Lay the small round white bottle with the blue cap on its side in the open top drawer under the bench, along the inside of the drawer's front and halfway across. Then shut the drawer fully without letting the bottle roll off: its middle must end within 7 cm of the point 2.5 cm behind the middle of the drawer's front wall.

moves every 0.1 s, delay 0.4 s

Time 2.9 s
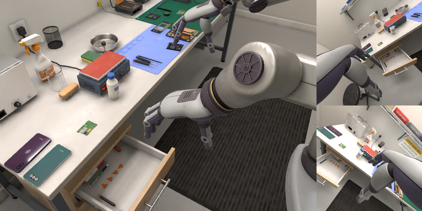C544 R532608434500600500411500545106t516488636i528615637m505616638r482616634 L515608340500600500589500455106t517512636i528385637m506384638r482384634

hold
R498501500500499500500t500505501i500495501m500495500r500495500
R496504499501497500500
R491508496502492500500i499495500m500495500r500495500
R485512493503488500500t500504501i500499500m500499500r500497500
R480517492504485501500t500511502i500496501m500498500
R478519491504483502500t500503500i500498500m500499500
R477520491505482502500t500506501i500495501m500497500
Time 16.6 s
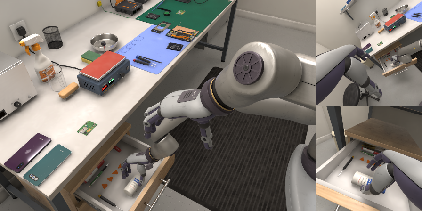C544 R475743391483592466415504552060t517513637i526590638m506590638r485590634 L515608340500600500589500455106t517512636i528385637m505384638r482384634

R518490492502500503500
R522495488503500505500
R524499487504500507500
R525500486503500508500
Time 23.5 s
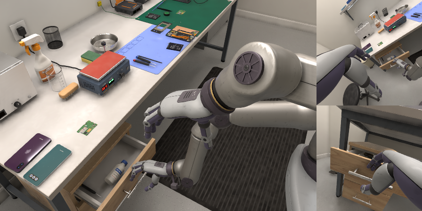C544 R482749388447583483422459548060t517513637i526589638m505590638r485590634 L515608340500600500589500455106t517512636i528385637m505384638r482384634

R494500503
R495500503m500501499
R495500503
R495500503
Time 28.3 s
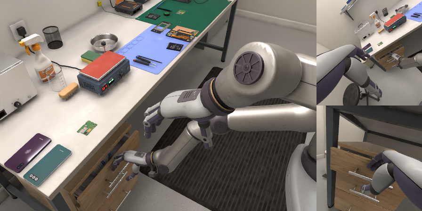C544 R461749401447583483422459548060t517513637i526589638m505590638r485590634 L515608340500600500589500455106t517512636i528385637m506384638r482384634

R497500502
R498501501
R498501501
R497501501m500502500
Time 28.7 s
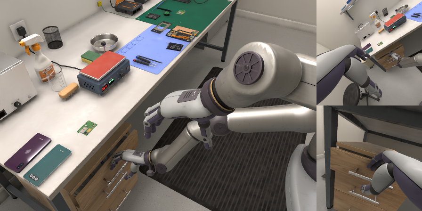C544 R459749402447583483422459547060t517513637i526589638m505590638r485590634 L515608340500600500589500455106t517512636i528385637m506384638r482384634

R497501501
R498501501
R498500502m500501499
R498500502
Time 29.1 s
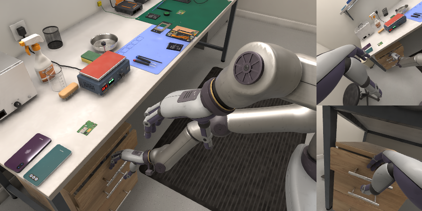C544 R458749403446583483422459548060t517513637i526589638m505590638r485590634 L515608340500600500589500455106t517512636i528385637m506384638r482384634

R497500502
R497500502
R497500502
hold
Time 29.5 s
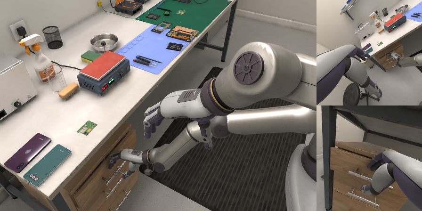C544 R457749403446583483422459547060t517513637i526589638m506590638r485590634 L515608340500600500589500455106t517512636i528385637m506384638r482384634

R498500501
R498500501m500502501
R498500501m500501501
R498500501m500499500
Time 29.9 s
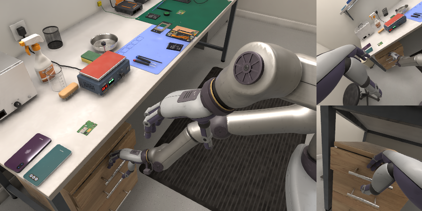C544 R456750404447583483422459547060t517513637i526589638m505589637r485590634 L515608340500600500589500455106t517512636i528385637m506384638r482384634

R497500501
R498501501
R497500502
R496500503
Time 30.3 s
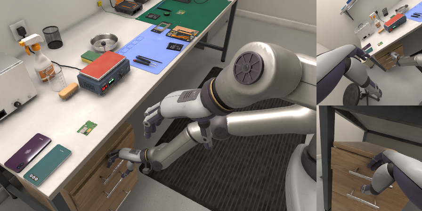C544 R455749404447583483422460548061t517513637i526589638m505591638r485590634 L515608340500600500589500455106t517512636i528385637m506384638r482384634

R495500503
R495500503
R496500502
hold
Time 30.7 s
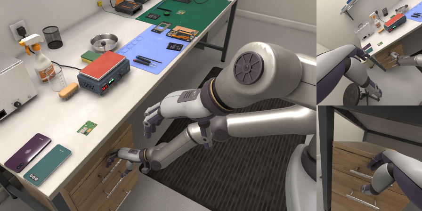C544 R454750405447583483422460547060t517513637i526589638m505590638r485590634 L515608340500600500589500455106t517512636i528385637m505384638r482384634

R497500502
Rm500503500
R498499502m500504500
hold
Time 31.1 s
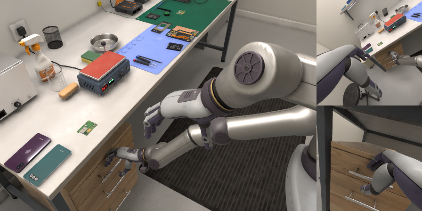C544 R453750406446583483422459548059t517513637i526589638m505588638r485590634 L515608340500600500589500455106t517512636i528385637m506384638r482384634

Rm500505500
R499499501t500498500i500502500m500508500r500502500
R502498499t500492500i501508500m500515500r499508500
R508496496t500487500i501513500m500521499r499513500
R519492490t500483500i502516500m500526498r499516500
